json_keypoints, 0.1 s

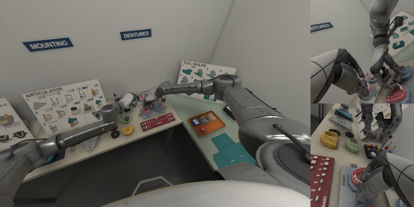R 641 -81 880, -12 6 -99, 32 95 2, 0, tips 18 39 122, 19 63 123, 7 47 75, -11 44 67. L 645 2 981, 43 -37 -82, -62 54 -57, 0, tips 18 -39 122, 19 -63 124, 7 -47 80, -11 -43 71. Base. Head -12 48. Camera 134 -17 1526, 65 -14 -75, -21 -98 0
{"right": {"points": [656.0, -88.5, 998.8, 637.7, -90.6, 879.8, 644.2, -71.6, 880.2], "thumb": [17.7, 38.8, 122.4], "index": [19.1, 63.0, 123.5], "middle": [6.8, 47.3, 75.4], "ring": [-10.6, 43.6, 67.4]}, "left": {"points": [593.3, 46.3, 1079.9, 638.7, 7.0, 975.5, 651.1, -3.8, 986.9], "thumb": [17.8, -39.1, 122.4], "index": [18.9, -62.7, 123.8], "middle": [6.9, -47.0, 80.3], "ring": [-10.9, -43.5, 71.5]}, "base": [0.0, 0.0, 0.000], "head": [-0.216, 0.843]}

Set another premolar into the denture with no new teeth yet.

{"right": {"points": [655.9, -88.4, 998.8, 637.2, -91.9, 879.7, 644.6, -70.1, 880.1], "thumb": [17.9, 36.7, 122.5], "index": [19.1, 64.0, 123.5], "middle": [6.7, 47.2, 75.2], "ring": [-10.7, 43.5, 68.1]}, "left": {"points": [593.1, 46.1, 1080.1, 638.5, 6.9, 975.7, 650.9, -3.9, 987.0], "thumb": [17.4, -38.8, 122.9], "index": [18.3, -62.4, 124.0], "middle": [6.8, -47.0, 80.3], "ring": [-10.6, -43.5, 72.1]}}
